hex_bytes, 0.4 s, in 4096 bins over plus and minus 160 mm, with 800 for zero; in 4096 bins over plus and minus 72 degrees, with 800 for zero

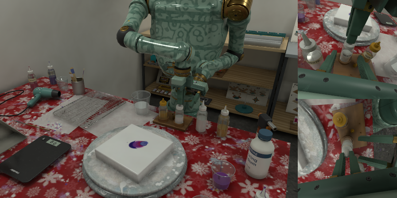R 127 485 890, 1 100 -1, 48 0 88, 12. L 153 519 927, -53 51 -68, -79 0 62, 54. Base. Camera 623, -1 47 88, 100 2 0

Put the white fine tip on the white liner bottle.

8017FE81A800800800FF680080080080080080082A800800800
